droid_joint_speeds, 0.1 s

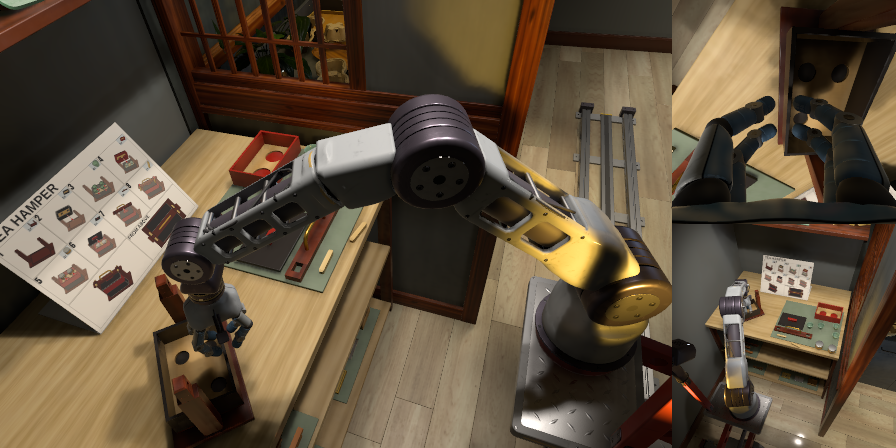R joints -22 42 77 1 56 -27, 935 263 109, 7 5 -100, 67 74 9, 19, tips 19 -17 146, 18 18 146, -18 17 146, -18 -17 146. Torso joints 338. Base. Camera 513 559 856, 31 -61 -72, -93 -36 -10

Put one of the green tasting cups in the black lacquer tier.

[0.13, -0.07, 0.10, 0.01, -0.03, -0.14, 0.81, 0.000, 0.000, 0.000, 0.000, 0.000, 0.000, 0.000, 0.000, 0.000, 0.000, 0.000, 0.000, 0.000, 0.000, 0.000, 0.00]
